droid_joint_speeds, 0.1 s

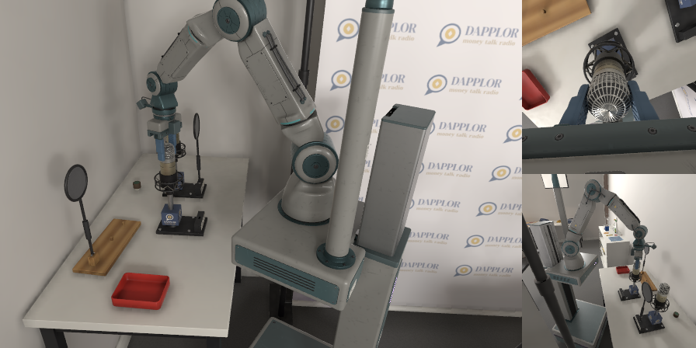R joints -28 26 -29 110 17 48 164, 528 41 279, 1 1 -100, 11 -99 0, 47. Torso joints 591. Base. Camera -245 837 786, 42 -78 -47, -87 -50 4

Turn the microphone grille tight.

[0.00, 0.00, 0.00, 0.00, 0.00, 0.00, 0.00, 0.44, 0.000, 0.000, 0.000, 0.00]
